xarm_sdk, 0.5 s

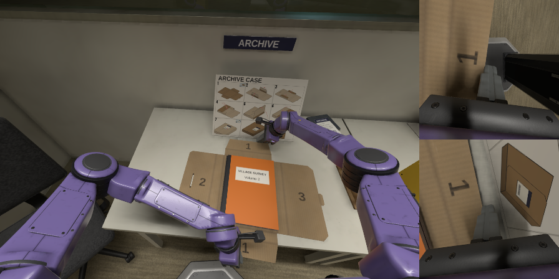R 685 -279 23, 29 27 -92, 95 -23 23, 0. L 195 -98 23, -24 -29 -92, -96 23 18, 0. Base. Head -2 50. Camera 126 -3 717, 64 -3 -77, -4 -100 0
right.set_servo_cartesian([684.7, -279.4, 22.9, 165.6, -19.0, 81.4])
right.set_gripper_position(0)
left.set_servo_cartesian([195.1, -97.6, 23.3, 168.9, -19.5, -99.6])
left.set_gripper_position(0)
base.move(0.0, 0.0, 0.0)
head.move(-2.4, 50.4)

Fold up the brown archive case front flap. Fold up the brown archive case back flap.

right.set_servo_cartesian([664.8, -276.0, 57.6, 168.4, -19.7, 80.5])
right.set_gripper_position(2)
left.set_servo_cartesian([215.7, -100.2, 59.1, 168.3, -19.6, -99.4])
left.set_gripper_position(1)
